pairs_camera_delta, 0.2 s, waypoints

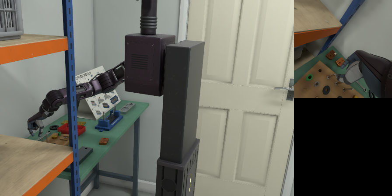R -508 166 1278, -4 95 29, -99 -9 14, 10, tips 12 24 104, 13 55 106, 5 37 62, -8 34 55, -18 33 50. Base. Camera 663, 4 -95 -30

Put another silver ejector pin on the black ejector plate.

position x=+0 y=+5 z=+2 rotation rx=+0.2 ry=+0.3 rz=+0.0 thumb thumb_x=+0 thumb_y=+0 thumb_z=+0 index index_x=-1 index_y=+1 index_z=+0 middle middle_x=+0 middle_y=+0 middle_z=+0 ring ring_x=+0 ring_y=+0 ring_z=-1 little little_x=-1 little_y=+0 little_z=+0 | base forward=+0 left=+0 turn_left=+0.0
